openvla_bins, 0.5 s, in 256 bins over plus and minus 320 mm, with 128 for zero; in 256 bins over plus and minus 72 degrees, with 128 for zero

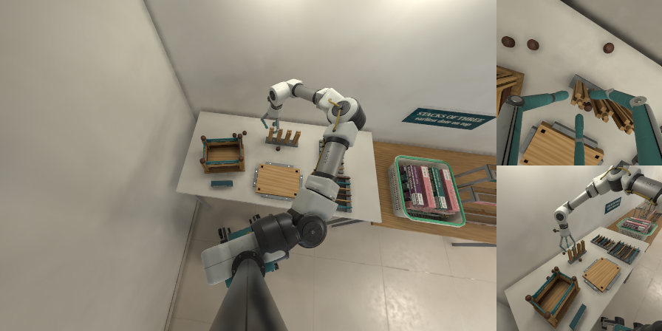R 145 -229 1149, 0 38 92, 99 14 -6, 44, tips 0 -28 199, 24 14 200, -25 14 200. Base. Camera 1133, 0 -38 -92

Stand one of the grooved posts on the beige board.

128 136 148 128 128 128 64 128 128 128 128 128 128 128 128 128 128 128 128
